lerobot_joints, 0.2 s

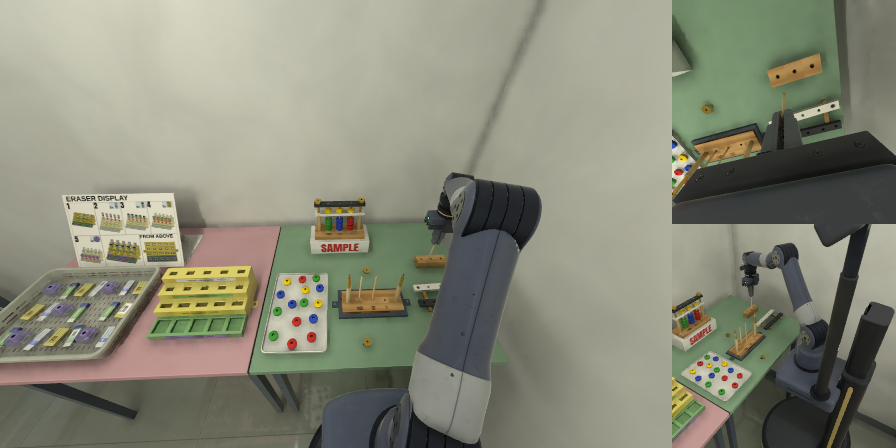R joints 23 48 59 0 73 -24, 580 -224 178, 1 0 -100, 0 -100 0, 5. Torso joints 504. Base. Camera 26 150 739, 76 -3 -65, -3 -100 0
{"j1.pos": 23.4, "j2.pos": 47.9, "j3.pos": 58.6, "j4.pos": 0.3, "j5.pos": 73.2, "j6.pos": -23.5, "grip.pos": 4, "t1.pos": 503.9, "forward.pos": 0.0, "left.pos": 0.0, "turn_left.pos": 0.0}

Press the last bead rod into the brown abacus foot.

{"j1.pos": 19.6, "j2.pos": 42.2, "j3.pos": 69.0, "j4.pos": 0.4, "j5.pos": 68.8, "j6.pos": -19.9, "grip.pos": 0, "t1.pos": 503.9, "forward.pos": 0.1, "left.pos": -0.1, "turn_left.pos": 0.0}
